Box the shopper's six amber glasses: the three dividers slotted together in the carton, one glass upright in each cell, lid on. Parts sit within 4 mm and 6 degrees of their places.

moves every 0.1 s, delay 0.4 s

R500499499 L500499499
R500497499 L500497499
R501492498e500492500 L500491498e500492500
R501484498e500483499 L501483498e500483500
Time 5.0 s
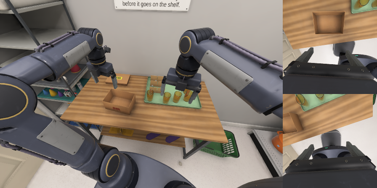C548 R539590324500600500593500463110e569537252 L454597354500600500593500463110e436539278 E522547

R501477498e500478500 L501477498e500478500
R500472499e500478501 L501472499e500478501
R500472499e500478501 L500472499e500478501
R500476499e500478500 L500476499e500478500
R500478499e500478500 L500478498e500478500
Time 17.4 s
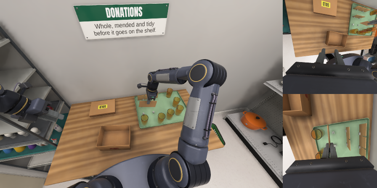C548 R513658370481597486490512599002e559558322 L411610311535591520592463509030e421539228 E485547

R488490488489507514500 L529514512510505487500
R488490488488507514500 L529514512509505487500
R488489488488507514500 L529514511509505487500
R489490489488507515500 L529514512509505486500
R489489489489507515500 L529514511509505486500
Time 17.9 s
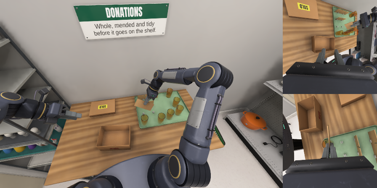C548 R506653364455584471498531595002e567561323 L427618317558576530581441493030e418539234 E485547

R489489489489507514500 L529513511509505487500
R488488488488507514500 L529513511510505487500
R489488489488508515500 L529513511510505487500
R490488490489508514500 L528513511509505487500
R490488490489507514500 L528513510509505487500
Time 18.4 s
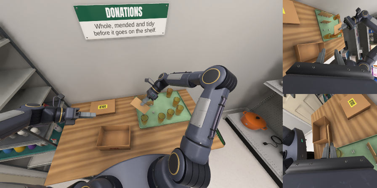C548 R500648358431563463499550587002e574566324 L442626324576555534563427476030e413542247 E485547

R489488490489507514500 L528513510509505487500
R490488490488507514500e510512503 L527513510509504487500
R490488490488507515500 L527512509509505487500
R491489492490507513500 L522511508508504489500
R492490492491506512500 L520510507507504490500
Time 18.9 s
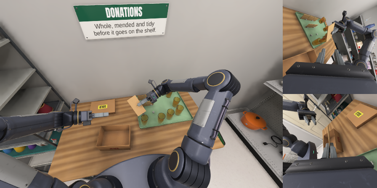C548 R494641353412532464495567574002e581572325 L458634331591527533540419456030e404551266 E485547

R493491493492505510500 L517508506505503491500
R494492494493504509500 L514506505504503493500
R496494495495503507500 L510504503504502495500
R498496496496502505500 L508503502503501497500
R499497498
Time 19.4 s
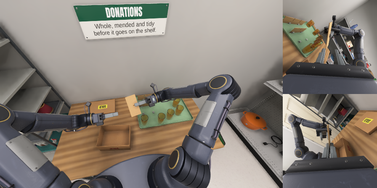C548 R490637349405508470487577563002e586578326 L468639335596506529522419445030e398567283 E485547

L501500499
hold
L500500499500500499500
hold
R500500499500501500500
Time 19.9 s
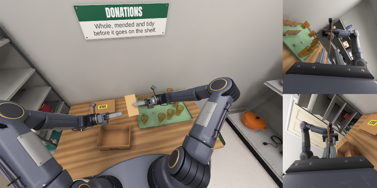C548 R489635348404500473483579559002e588581327 L472640336596501527517421441030e397572287 E485547

hold
hold
hold
hold
L500499498
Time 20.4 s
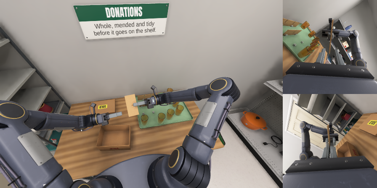C548 R489635348404500474484579559002e588581327 L472641337596500527516421442030e397572287 E485547

hold
L500499498
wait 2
L507497503
L514495507
L519495508500500501500
L521496508
L521497506e511500510
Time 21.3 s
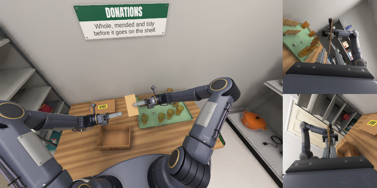C548 R489635348404500474484579559002e588581327 L472640336596500527516420442030e397572287 E485547

L519499505
L515500503
L511499502
L505499500
hold
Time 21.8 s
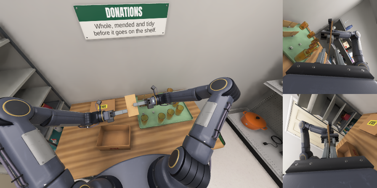C548 R489635348404500474484579559002e588581327 L483639341596501527517421442030e402572292 E485547

hold
L500499499500500500470
hold
hold
hold
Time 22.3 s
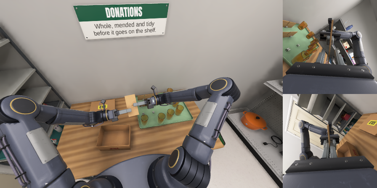C548 R489635348404500474484579559002e588581327 L486639342596501527517421442030e403572293 E485547

hold
hold
R500500499 L500499499
hold
hold
R500500499501500500528
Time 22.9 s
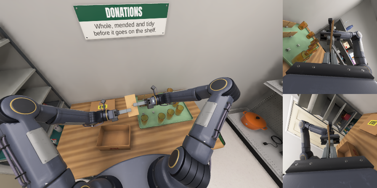C548 R489635348404499473483579558002e588581327 L486639342596501527517421442002e403572293 E485547

hold
hold
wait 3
R505499500 L494500497
R516499503 L485500494500500501500
R528501508501499498500 L477502491498499504500
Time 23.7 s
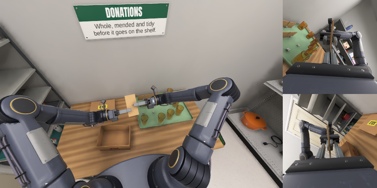C548 R489635348404500473483579559030e588581327 L486639342596501527517421442002e403572293 E485547

R535503514503498497500 L475505489496498509500
R534508520506497494500 L475508488493497513500
R524513524509495491500 L477509488492497516500
R516516526512494488500 L478510487491496517500
R513516526513493487500 L478510487491496517500
R514517527513493487500 L477510486491496517500
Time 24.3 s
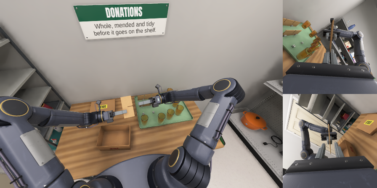C548 R502637354404505471486577562030e591580324 L475641338595513529527420447002e401566285 E485547

R513517527513494487500 L477510487491496517500
R514517527513494487500 L476510487491496517500
R514516528514494487500 L476509486491496517500
R514517527513493488500 L476509486492497517500
R514517527513493488500 L476509486492497517500
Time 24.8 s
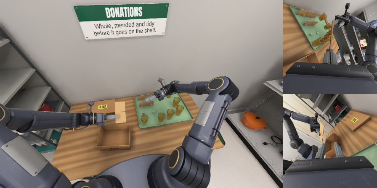C548 R510646369412533465493564576030e584581329 L463646332584545531554425463002e407553273 E485547

R515517528513494487500 L476509486491496517500
R515516529513494487500 L476508486491495517500
R515516529513494487500 L475508486491496517500
R515516529514494487500 L475508485491496517500
R515516529514493487500 L474508485491496517500
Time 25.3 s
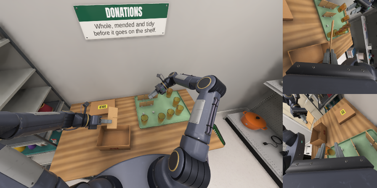C548 R517654382425556465495548588030e577585335 L452651326566570528575438476002e414545264 E485547

R515515529513493487500 L475508485491496517500
R515516530513494487500 L475508485491496517500
R515515530513494487500 L475507485491496517500
R515514528513494488500 L475506485491496516500e520496506
R514513527512494489500 L476505486492496515500
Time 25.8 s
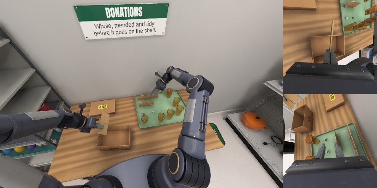C548 R525663398445579473493527596030e567590341 L439655319540590519592461491002e421541259 E485547

R513511523511495490500 L480504488493497513500
R510509519509496491500 L483504490494497511500
R508506515507497493500 L486503491496498509500
R505505510505498495500 L491502493497499507500
R503502506 L495501496498499504500
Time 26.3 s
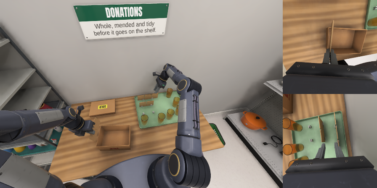C548 R533670413465593487486508599030e560596345 L427659312512599507599487502002e430539261 E485547

R501500502502499499500 L498500498
hold
hold
hold
hold
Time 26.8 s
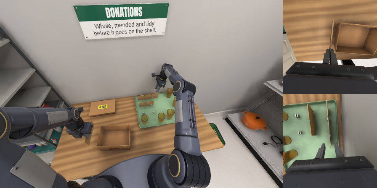C548 R536673420474596495482500598030e557599346 L421660309500600500600500505002e434539263 E485547

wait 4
R499499498
hold
hold
hold
R499509498
R497518497
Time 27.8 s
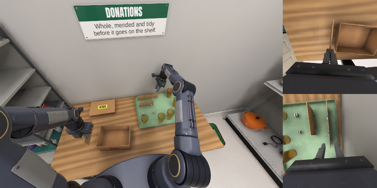C548 R536673419474597495481500598030e557599346 L421660309500600500600500505002e434539263 E485547

R496524497
R497523498
R498524498
R500522498
R500518499
R500512499
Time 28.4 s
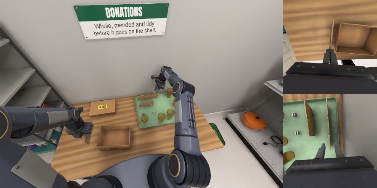C548 R535682419474597495481500598030e557603347 L421660309500600500600500505002e434539263 E485547

R499506499
hold
hold
R500498499500500500470
hold
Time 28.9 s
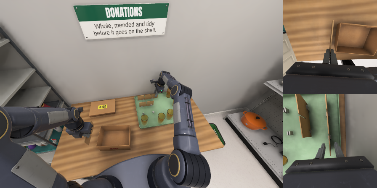C548 R534691419474597495481500598030e556608348 L421660309500600500600500505002e434539263 E485547

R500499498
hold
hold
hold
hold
